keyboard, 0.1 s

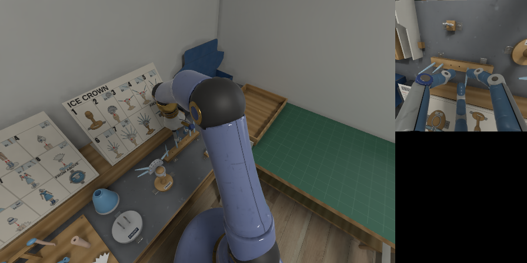R -79 576 527, 15 98 16, -89 20 -41, 25, tips 0 -21 147, 18 10 147, -18 10 146. Base. Camera 725, 0 73 69, 100 0 0

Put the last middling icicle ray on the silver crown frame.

> d7 f7 w22 k2 e1 j2
